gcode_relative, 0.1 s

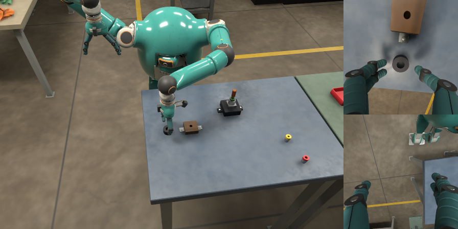R 305 -317 253, 0 0 -100, 0 100 0, 126, tips 0 -75 146, 12 74 147, -12 74 147. L 577 -40 46, 0 0 -100, 99 15 0, 59, tips 0 39 145, 12 -38 147, -12 -38 147. Base. Camera 1278 -59 912, -66 3 -75, 5 100 0

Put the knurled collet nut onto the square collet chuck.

T2 G91 G1 X0.0 Y0.2 Z-4.9 A0.0 B0.0 C0.0 S50.2
T2 M100 (thumb) 0.0 -1.0 0.0
T2 M100 (index) 0.0 1.0 0.0
T2 M100 (middle) 0.0 1.0 0.0
